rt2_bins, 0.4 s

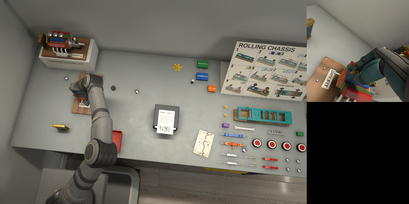R 528 80 107, -5 4 -100, 26 97 3, 8, tips 12 27 105, 17 47 106, 4 49 105. Base. Camera 182 -310 1153, 31 3 -95, 10 -99 0

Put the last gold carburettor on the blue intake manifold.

0 128 128 128 128 128 128 255 127 129 128 128 128 128 128 128 128 128 128 128
